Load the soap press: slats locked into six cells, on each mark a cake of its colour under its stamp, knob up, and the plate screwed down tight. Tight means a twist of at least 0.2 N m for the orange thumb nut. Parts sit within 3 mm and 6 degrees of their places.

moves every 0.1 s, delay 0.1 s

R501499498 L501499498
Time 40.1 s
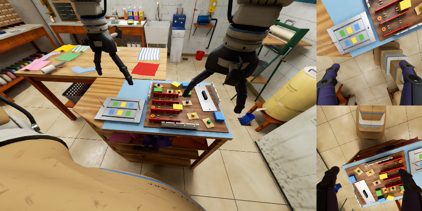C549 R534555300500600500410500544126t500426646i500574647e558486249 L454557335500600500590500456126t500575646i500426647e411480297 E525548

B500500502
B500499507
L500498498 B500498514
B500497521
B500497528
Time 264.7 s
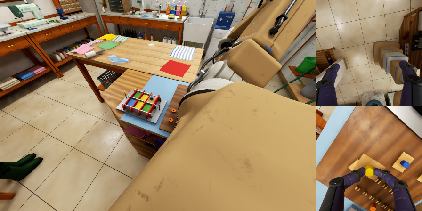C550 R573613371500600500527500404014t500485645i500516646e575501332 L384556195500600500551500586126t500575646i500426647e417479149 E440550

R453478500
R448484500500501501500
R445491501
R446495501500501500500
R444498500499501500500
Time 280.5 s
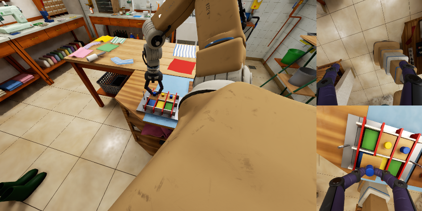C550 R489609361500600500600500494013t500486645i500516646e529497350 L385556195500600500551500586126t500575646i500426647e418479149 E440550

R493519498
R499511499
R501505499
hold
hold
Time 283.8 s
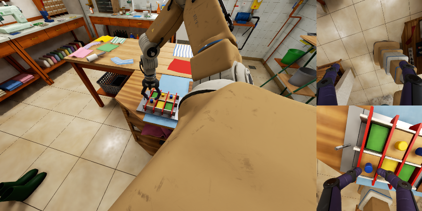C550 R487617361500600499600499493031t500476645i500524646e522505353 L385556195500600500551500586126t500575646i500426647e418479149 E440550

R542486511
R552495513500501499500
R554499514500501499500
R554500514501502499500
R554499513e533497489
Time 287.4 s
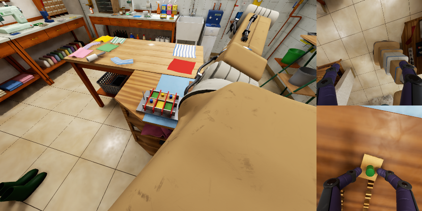C550 R592631390500600500599500485031t500476645i500524646e570523347 L384556195500600500551500586126t500575646i500426647e417479149 E440550

hold
Rt500504500i500495500
Ri500495500
Rt500504501
Rt500504501i500495500
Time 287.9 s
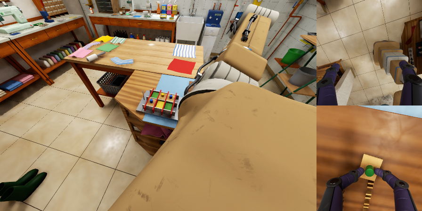C550 R592631390500600500599500485019t500482645i500518647e570523347 L384556195500600500551500586126t500575646i500426647e417479149 E440550

Rt500499500i500499500
Rt500505497i500490496
Rt500512494i500480491
Rt500517493i500475488
R500492498t500516493i500477489
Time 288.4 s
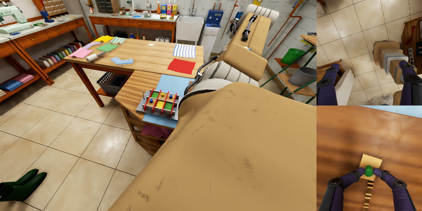C550 R592631390500600500599500485015t500483645i500514646e570523347 L384556195500600500551500586126t500575646i500426647e417479149 E440550

R500484498t500516493i500477489
R501470498t500516493
R499461499
R491459498
R479463496
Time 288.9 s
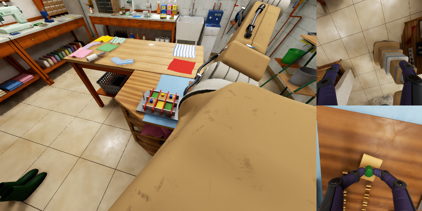C550 R592620390500600501599500485013t500484645i500514646e570515345 L384556195500600500551500586126t500575646i500426647e417479149 E440550

R465473494499499500500
R454483493499498501500e489478495
R448491492500498501500e490484497
R445494492500498501500e489488499
R443496492499498500500
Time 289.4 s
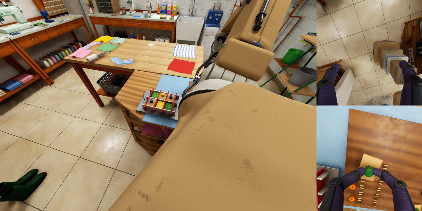C550 R571609387500600500599500488013t500484645i500514646e563500341 L385556195500600500551500586126t500575646i500426647e417480149 E440550

R442497492499498500500
R444498492500498501500
R443498491500498501500
R444498491500498501500
R442499491500498501500
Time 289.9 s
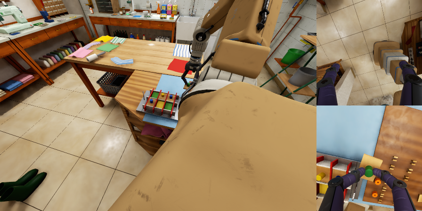C550 R544608384500600500600500491013t500484645i500514646e557498344 L385556195500600500551500586126t500575646i500426647e418479149 E440550

R443499492500498501500
R442499492500498501500
R442498492500498501500
R444499492500498501500
R449500492500498501500
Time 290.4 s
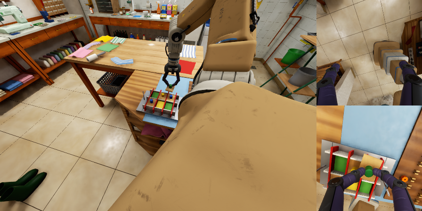C550 R514608381500600500600500494013t500484645i500514646e544501350 L385556195500600500551500586126t500575646i500426647e418479149 E440550

R455502493500498501500
R463507494
R472512495500499501500
R485514497
R495513498
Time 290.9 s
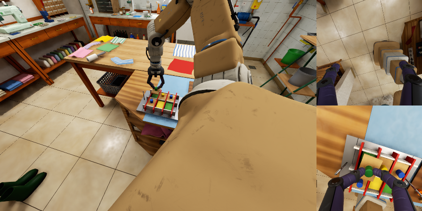C550 R493612378500600500600500497013t500484645i500514646e527504353 L385556195500600500551500586126t500575646i500426647e418479149 E440550

R500508499
hold
hold
hold
R501500499500499500500
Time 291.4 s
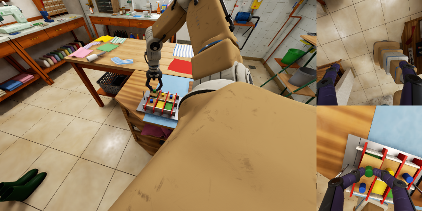C550 R491616378500600500600500497013t500484645i500514646e525506354 L385556195500600500551500586126t500575646i500426647e418479149 E440550

R502502499499497500500
R503503500499495500500
R503504500499496500500
R502504499500497499500
R501504499
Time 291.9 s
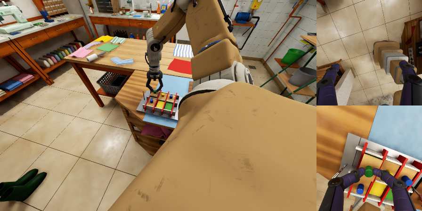C550 R492618379500600498600500503013t500484645i500514646e524508355 L385556195500600500551500586126t500575646i500426647e418479149 E440550

R500503499
R501504499
R501504499
R501503499
R501503498
